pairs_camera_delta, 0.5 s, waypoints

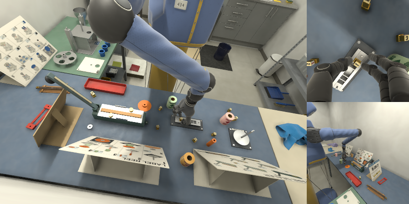R 176 107 895, -12 56 82, -42 -78 47, 33, tips 0 -26 176, 15 39 178, -15 21 177. Base. Camera 825, 11 -56 -82

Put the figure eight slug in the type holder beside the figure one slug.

position x=-25 y=-9 z=-33 rotation rx=+0.2 ry=-1.0 rz=-1.5 grip=+1 thumb thumb_x=+0 thumb_y=-1 thumb_z=+0 index index_x=+0 index_y=+1 index_z=-1 middle middle_x=+0 middle_y=+2 middle_z=+0
